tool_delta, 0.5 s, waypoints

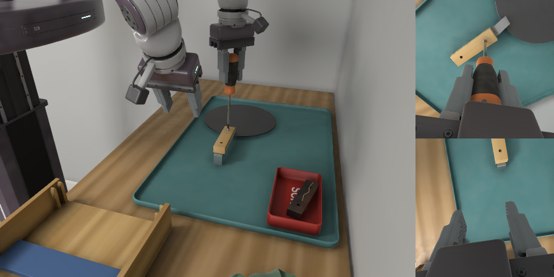R -50 250 573, 14 88 46, 95 1 -30, 52. L 57 249 756, 0 100 0, 89 0 45, 30. Base. Camera 456, 0 49 87, 100 0 0

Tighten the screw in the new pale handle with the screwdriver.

R500501500 L501497504500500618491 B500500500
